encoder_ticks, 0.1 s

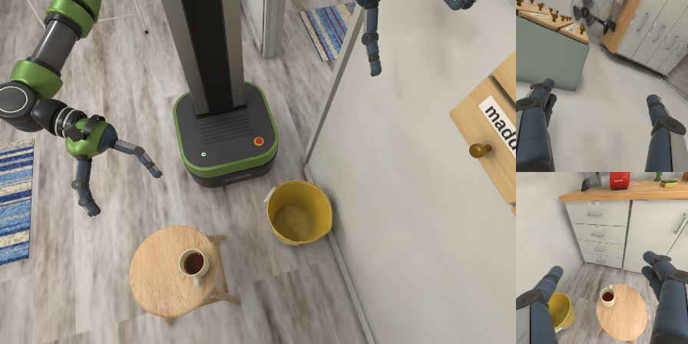R joints 30 -3 86 73 -90 6, 554 -258 921, 87 32 -37, 34 -94 0, 115, tips 0 -67 146, 12 66 147, -12 66 147. L joints 7 -15 139 9 -88 14, 523 259 1132, 95 15 -26, -21 -32 -93, 126, tips 0 75 145, 12 -74 147, -12 -74 147. Torso joints 723. Camera 809 -63 1442, -39 12 -91, 27 96 1
2388,2009,3022,2881,1028,2121,115,0,-67,146,12,66,147,-12,66,147,2124,1881,3633,2153,1043,2208,126,0,75,145,12,-74,147,-12,-74,147,723

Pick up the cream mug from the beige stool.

2388,2009,3020,2881,1028,2120,115,0,-67,146,12,65,147,-12,65,147,2124,1880,3632,2153,1045,2208,126,0,75,145,12,-74,147,-12,-74,147,720
